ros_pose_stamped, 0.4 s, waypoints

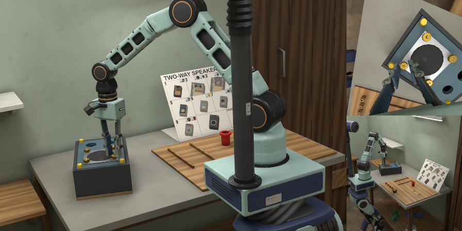R 443 329 146, 0 0 -100, 82 57 0, 26. Base. Camera -1165 812 796, 87 -39 -31, -43 -90 -7
pose: {position: {x: 0.4431, y: 0.3286, z: 0.1459}, orientation: {x: 0.463, y: 0.886, z: 0.002, w: 0.000}}
gripper: {position: 0.0260}
base: {forward: 0.0000, left: 0.0000, turn_left: 0.000}

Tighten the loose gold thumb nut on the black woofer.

pose: {position: {x: 0.4430, y: 0.3287, z: 0.1430}, orientation: {x: 0.372, y: 0.928, z: 0.001, w: 0.000}}
gripper: {position: 0.0092}
base: {forward: 0.0000, left: -0.0001, turn_left: 0.000}
